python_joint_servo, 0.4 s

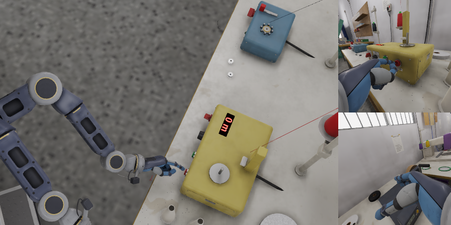R joints 109 -68 83 143 154 14 -11, 621 -277 357, 89 -30 -34, -31 -95 4, 81, tips 13 -10 103, 18 89 104, 3 90 105, -11 90 102. L joints 25 89 57 93 -2 -42 -12, 851 -70 54, 39 -67 -63, -92 -34 -20, 0, tips 28 -65 80, 25 -92 102, 4 -34 54, -8 -32 49. Torso joints 589. Camera 581 -409 1543, 22 35 -91, 93 -36 9
right.servo_j([1.911, -1.188, 1.450, 2.487, 2.689, 0.239, -0.187])
right.gripper.move(0.081)
right.move_thumb(0.013, -0.010, 0.103)
right.move_index(0.018, 0.089, 0.104)
right.move_middle(0.003, 0.090, 0.105)
right.move_ring(-0.011, 0.090, 0.102)
left.servo_j([0.441, 1.550, 1.002, 1.615, -0.032, -0.730, -0.207])
left.gripper.move(0.000)
left.move_thumb(0.028, -0.065, 0.080)
left.move_index(0.025, -0.092, 0.102)
left.move_middle(0.004, -0.034, 0.054)
left.move_ring(-0.008, -0.032, 0.049)
torso.move(0.589)

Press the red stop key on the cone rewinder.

right.servo_j([1.912, -1.188, 1.450, 2.487, 2.689, 0.240, -0.186])
left.servo_j([0.413, 1.554, 1.003, 1.577, -0.019, -0.716, -0.208])
